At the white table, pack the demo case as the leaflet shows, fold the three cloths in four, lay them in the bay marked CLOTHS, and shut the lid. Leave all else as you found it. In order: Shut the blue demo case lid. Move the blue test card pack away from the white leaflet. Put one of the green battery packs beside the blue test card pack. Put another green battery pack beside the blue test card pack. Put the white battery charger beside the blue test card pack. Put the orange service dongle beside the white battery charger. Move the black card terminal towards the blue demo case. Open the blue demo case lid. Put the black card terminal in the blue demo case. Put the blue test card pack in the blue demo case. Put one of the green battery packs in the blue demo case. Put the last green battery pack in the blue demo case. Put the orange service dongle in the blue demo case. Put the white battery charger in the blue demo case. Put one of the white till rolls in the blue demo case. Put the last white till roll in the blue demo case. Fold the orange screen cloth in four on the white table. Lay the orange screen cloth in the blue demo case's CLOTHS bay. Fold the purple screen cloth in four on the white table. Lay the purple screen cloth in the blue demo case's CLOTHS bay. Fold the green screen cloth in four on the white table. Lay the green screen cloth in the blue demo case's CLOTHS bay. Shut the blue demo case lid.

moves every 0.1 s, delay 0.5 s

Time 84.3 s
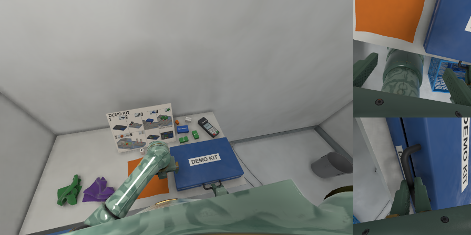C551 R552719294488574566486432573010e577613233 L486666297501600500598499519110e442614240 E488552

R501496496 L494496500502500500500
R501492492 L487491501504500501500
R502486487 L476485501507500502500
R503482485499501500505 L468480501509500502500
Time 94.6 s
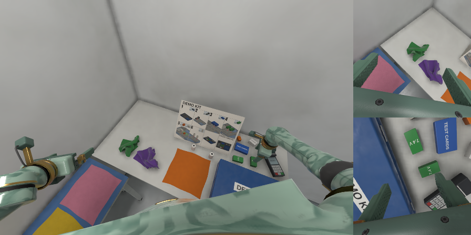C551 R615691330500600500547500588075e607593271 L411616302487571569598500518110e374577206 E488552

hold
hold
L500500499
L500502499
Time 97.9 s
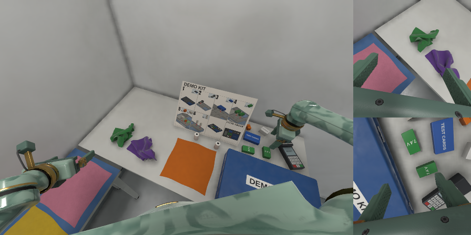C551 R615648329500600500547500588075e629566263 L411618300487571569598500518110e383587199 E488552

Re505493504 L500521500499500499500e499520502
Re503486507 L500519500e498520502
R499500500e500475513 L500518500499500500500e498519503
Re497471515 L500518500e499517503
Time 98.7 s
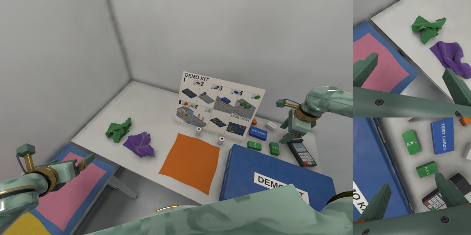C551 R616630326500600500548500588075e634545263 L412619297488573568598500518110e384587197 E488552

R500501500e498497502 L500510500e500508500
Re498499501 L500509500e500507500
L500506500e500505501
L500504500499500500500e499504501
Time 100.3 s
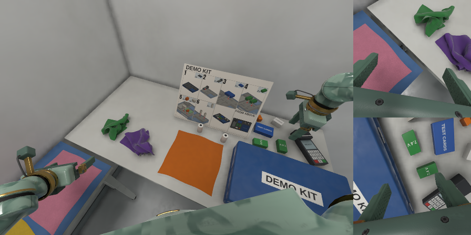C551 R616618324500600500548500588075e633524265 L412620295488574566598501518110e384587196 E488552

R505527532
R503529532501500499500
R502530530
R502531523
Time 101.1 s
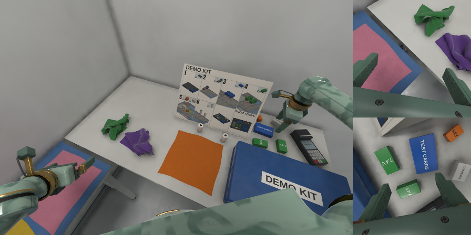C551 R619634342499600499547501588075e625568271 L412620295488574566598501518110e384587196 E488552

hold
hold
hold
R500503500
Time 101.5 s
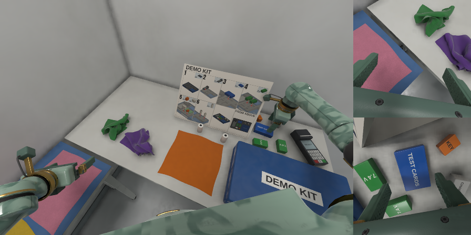C551 R620647350499600500547500588075e615577279 L412620295488574566598501518110e384587196 E488552

R500507500
R500512500
R500517500
R500519501
R499519501
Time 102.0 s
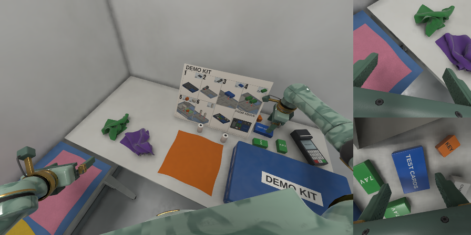C551 R620649351500600500547500588075e614578280 L412620295488574566598501518110e384587196 E488552

R500514500
R500508500
R500504500500500500500
hold
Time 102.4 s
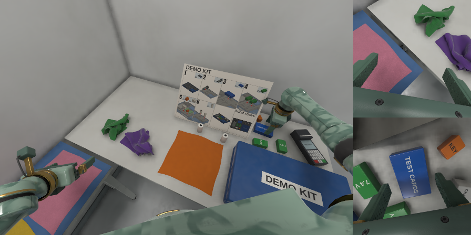C551 R620654351500600500547500588075e612580281 L412620295488574566598501518110e384587196 E488552

hold
hold
R500499500500500500497
hold
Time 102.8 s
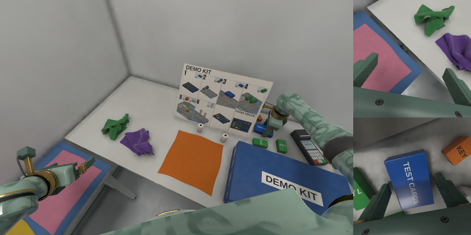C551 R620660351500600500547500588075e608582283 L412620295488574566598501518110e384587196 E488552

hold
R500500499500500500497
hold
R500499500500500500497
R500499500
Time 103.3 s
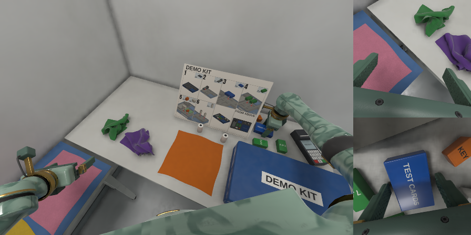C551 R620661351500600500547500588075e608582284 L412620295488574566598501518110e384587196 E488552

R500500500500500500497
hold
R500500500500500500497
hold
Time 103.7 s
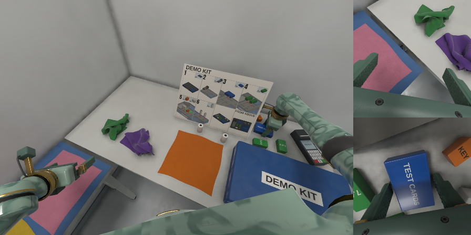C551 R620661351500600500547500588069e608582283 L412620295488574566598501518110e384587196 E488552

R500499499500500500497
hold
R500499500500500500497
hold
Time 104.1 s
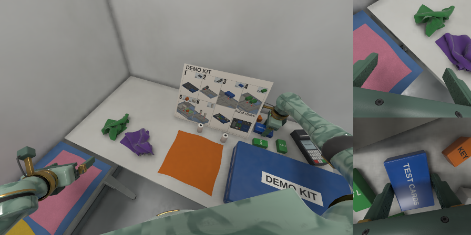C551 R620661351500600500547500588063e608582284 L412620295488574566598501518110e384587196 E488552

hold
hold
hold
R500493500
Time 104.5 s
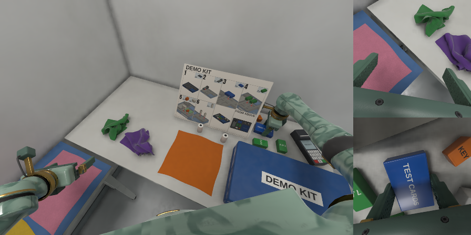C551 R620661351500600500547500588058e608582283 L412620295488574566598501518110e384587196 E488552

R500484500
R500472498
R499463495
R497461488
R496461481500500500500
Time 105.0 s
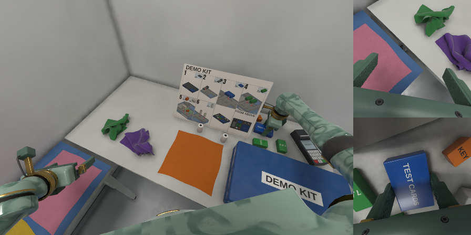C551 R620661351500600500547500588058e608582284 L412620295488574566598501518110e384587196 E488552

R495462474
R492466471
R485473471
R478480473
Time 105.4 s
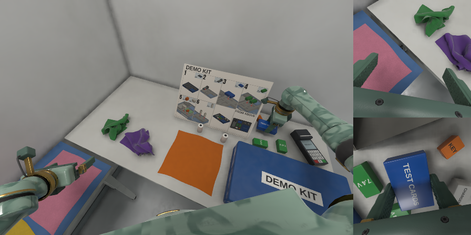C551 R620649350500600500547500588058e614579280 L412620295488574566598501518110e384587196 E488552

R469489476
R461496477499499501500
R458500478
R458501479500499501500
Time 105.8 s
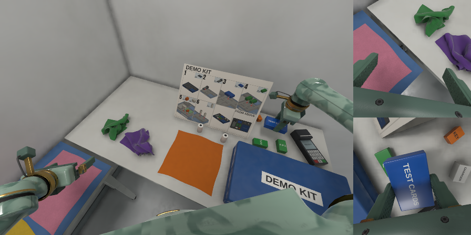C551 R617633340501600501547499588058e626567269 L412620295488574566598501518110e384587196 E488552

R457501480
R457501480500499500500
R457501480e491523504
R457501481500499501500
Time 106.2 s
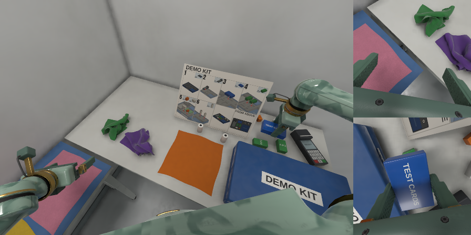C551 R604628329501600500547499588058e631557264 L412620295488574566598501518110e384587196 E488552

R458502485
R457504489
R456506496499499500500
R456507503
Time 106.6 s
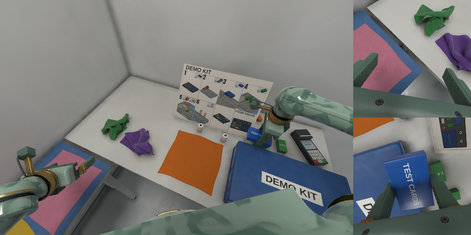C551 R585628321501600500545499589058e630561265 L412620295488574566598501518110e384587196 E488552

R455508506500499501500
R454509507e462528520
R455509507e460525519
R455508507e460520518
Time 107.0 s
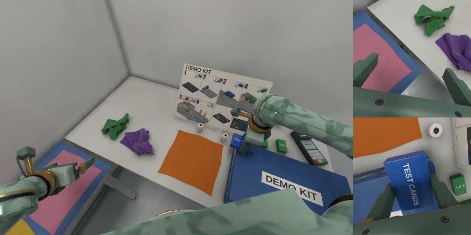C551 R569629314500600501545499590058e623573269 L412620295488574566598501518110e384587196 E488552

R455508508500499500500
R455509507
R456508507500499501500 L500500500
R456509507
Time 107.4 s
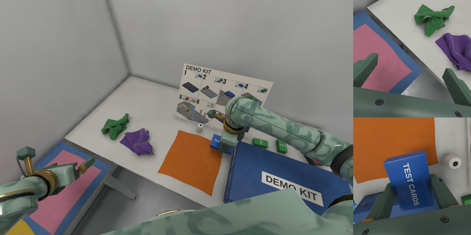C551 R546633316500600500543500590058e608586279 L412620295488574566598501518110e384587196 E488552

R462514506e462511502
R470520505
R482528502501499501500
R492533501
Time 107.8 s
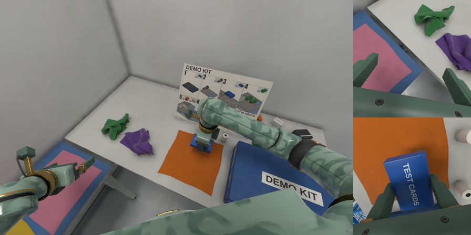C551 R526637320501600500542500591058e590593288 L412620295488574566598501518110e384587196 E488552

R498528500
R501520500
R502510499500500500500
hold
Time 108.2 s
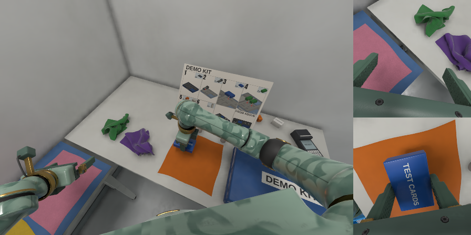C551 R510643323500600499541501591058e573598290 L412620295488574566598501518110e385587196 E488552

hold
hold
R500501500
R500503500
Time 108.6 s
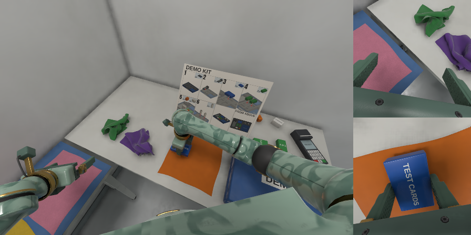C551 R506656324500600500541500591058e569601287 L412620295488574566598501518110e384587196 E488552

R500505500
R500506500
R500506500
R501504500
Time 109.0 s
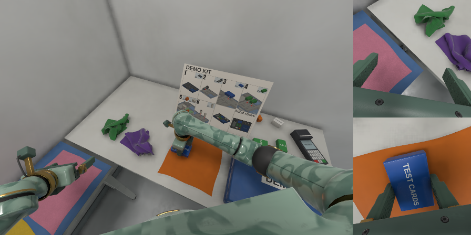C551 R507657323500600500541500591058e569601287 L412620295488574566598501518110e384587196 E488552

hold
hold
hold
R500500499500500500516
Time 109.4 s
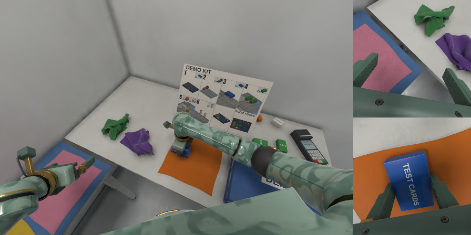C551 R507659323500600500541500591058e569602286 L412620295488574566598501518110e384587196 E488552

hold
hold
hold
hold
hold
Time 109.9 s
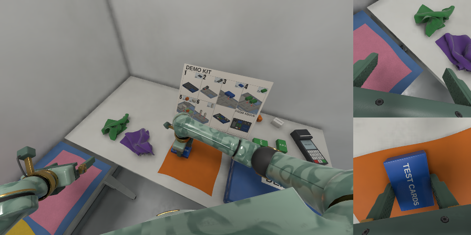C551 R507660323500600500541500591058e569602286 L412620295488574566598501518110e384587196 E488552

R500493500
R500485500
R500475500
R502467500
R510467499
R518471497500500500497
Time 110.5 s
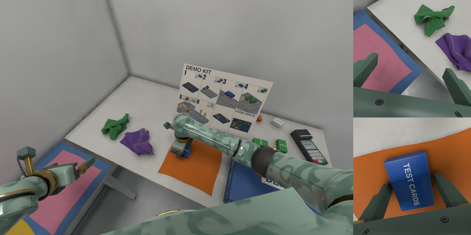C551 R507660323500600500541500591074e569602286 L412620295488574566598501518110e384587196 E488552

R529479495
R538486494e535493494
R543490493499499499500e538493490
R544491493499499499497
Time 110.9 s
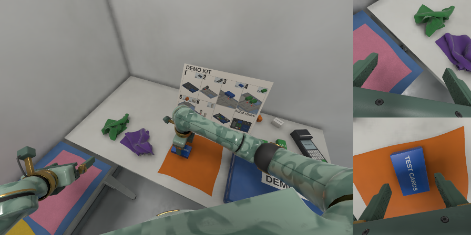C551 R508648323500600500541500591074e571600288 L412620295488574566598500518110e384587196 E488552

R543491493
R544491492500499500496
R544491493
R544491493499499499500e536482481
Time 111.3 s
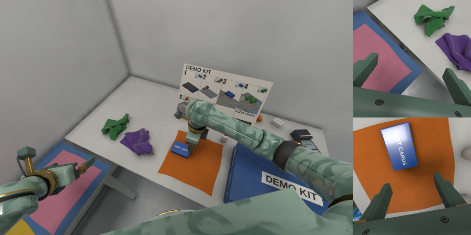C551 R521639321499600501540500591071e583596288 L412620295488574566598500518110e384587196 E488552

R543491493e533481480
R543491494500499500497
R543493497500499500500
R543494500499499499497
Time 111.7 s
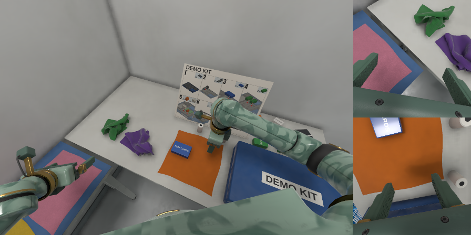C551 R541635318500600501539499592064e601590282 L412620295488574566598500518110e384587196 E488552

R543497506499499499500
R542499510500498500500e518476486
R542500512500498500500e514479487
R543501513500498499497
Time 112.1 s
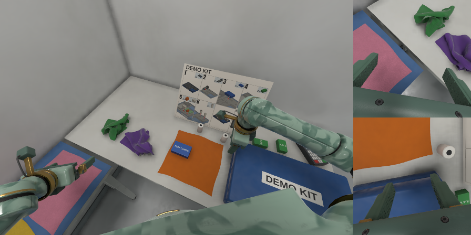C551 R560631315499600501538500593061e617581273 L412620295488574566598500518110e384587196 E488552

R542501514500498499500
R541501514500498500500
R539502513500498500500
R536506512500498499497
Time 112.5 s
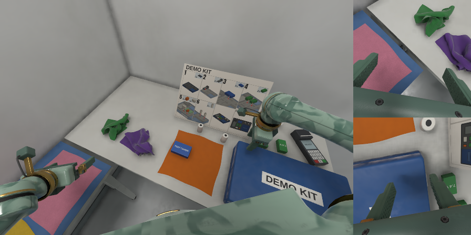C551 R579630318500600500536500593058e627569265 L412620295488574566598500518110e384587196 E488552

R527515512
R517525511501499500500
R508532510
R500534508
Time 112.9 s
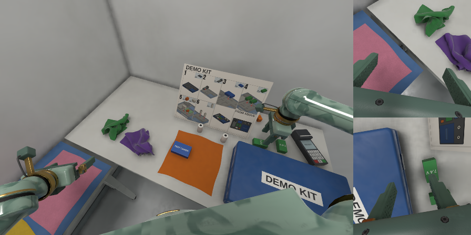C551 R597631324500600500533500594055e631560262 L412620295488574566598500518110e384587196 E488552

R498528506e486528503
R498518504500500499500
R498509502
hold
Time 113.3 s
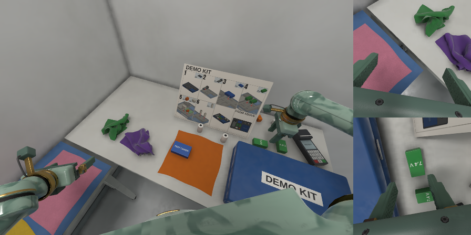C551 R608638328500600500531500595052e630564262 L412620295488574566598501518110e384587196 E488552

hold
hold
R500502500
R500505500
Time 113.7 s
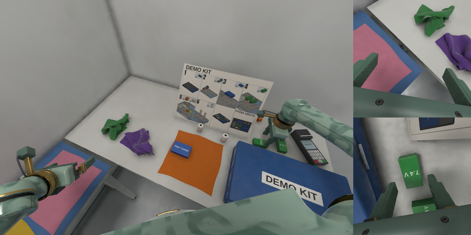C551 R608649331500600500531500595052e625574263 L412620295488574566598501518110e384587196 E488552

R500510500
R500514500
R500516499
R500516499
R500512500
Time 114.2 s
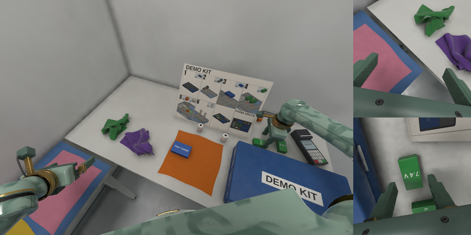C551 R608650331500600500531500595052e624575264 L412620295488574566598501518110e384587196 E488552

R500506500
R500502500
hold
hold
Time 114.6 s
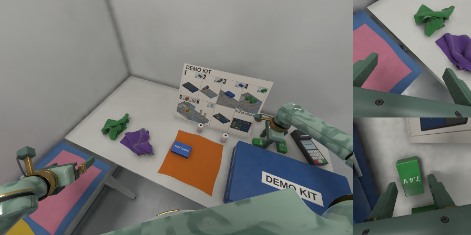C551 R608655331500600500531500595052e622579264 L412620295488574566598501518110e384587196 E488552

R500500500500500500497
hold
R499500500500500500497
hold
